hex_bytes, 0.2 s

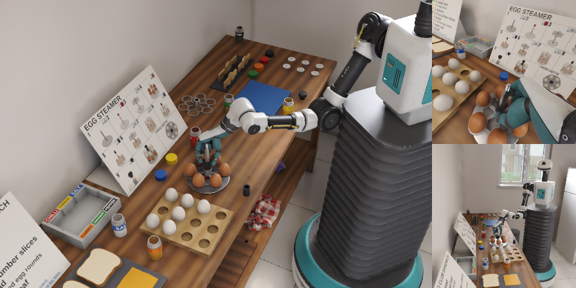R -47 1180 1223, -11 90 -43, -97 0 25, 19, tips 15 23 124, 15 68 125, 7 45 63, -10 43 57, -22 41 51. Base. Camera 1268, -1 67 74, 100 1 0

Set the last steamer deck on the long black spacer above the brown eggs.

800800800800800800C508008158008008008007F37FB8348007E683B80C7E682E800800800
